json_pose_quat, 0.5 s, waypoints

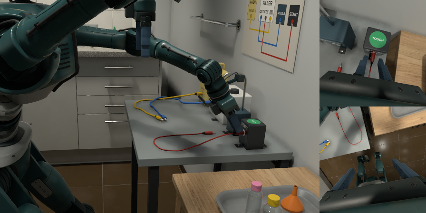R 336 -107 328, 0 0 -100, 0 -100 0, 110. L 655 -26 71, 51 1 -86, 1 -100 -1, 31. Base. Camera 229 -967 452, 17 94 -31, 98 -17 4
{"right": {"position": [0.336, -0.107, 0.328], "rotation": [0.001, -1.000, 0.000, 0.000], "gripper": 0.110}, "left": {"position": [0.655, -0.026, 0.071], "rotation": [0.004, -0.964, -0.003, -0.266], "gripper": 0.031}, "base": [0.000, 0.000, 0.000]}

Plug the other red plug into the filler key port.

{"left": {"position": [0.597, 0.050, 0.081], "rotation": [0.004, -0.965, -0.003, -0.264]}}
